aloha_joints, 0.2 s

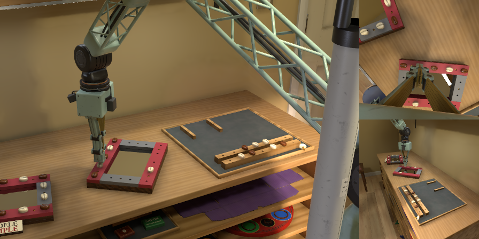R joints -17 56 83 0 41 -33, 898 263 854, 0 0 -100, 76 -65 0, 0. Torso joints 159. Camera -496 745 1681, 79 -44 -43, -48 -88 1
[-0.293, 0.974, 1.445, 0.006, 0.723, -0.575, 0.00, 0.159]

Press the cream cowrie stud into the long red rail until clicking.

[-0.293, 0.982, 1.446, 0.006, 0.717, -0.574, 0.00, 0.159]
